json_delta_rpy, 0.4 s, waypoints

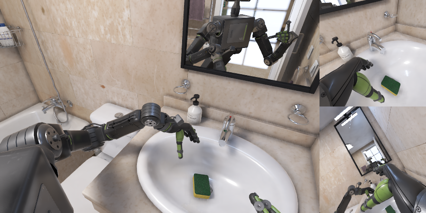R 384 -60 1172, -22 97 -13, 87 25 42, 96, tips 15 -12 123, 21 106 124, 4 106 125, -13 107 122, -28 104 102. L 491 309 946, 22 -37 -90, -85 -52 0, 94, tips 15 8 124, 21 -101 126, 4 -101 125, -12 -102 122, -28 -101 104. Camera 243 -158 1492, 22 80 -56, 96 -28 -1

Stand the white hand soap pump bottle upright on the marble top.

{"right": {"position": {"x": 0.1, "y": -0.1, "z": -0.1}}, "left": {"position": {"x": 2.7, "y": 42.3, "z": 32.9}, "rotation": {"roll": -4.0, "pitch": -1.7, "yaw": 25.3}, "thumb": {"thumb_x": 0.0, "thumb_y": 0.2, "thumb_z": 0.4}, "index": {"index_x": -0.1, "index_y": 0.1, "index_z": 0.0}, "middle": {"middle_x": 0.0, "middle_y": -0.2, "middle_z": 0.0}, "ring": {"ring_x": 0.1, "ring_y": 0.2, "ring_z": 0.0}, "little": {"little_x": 0.4, "little_y": 0.1, "little_z": -0.2}}}
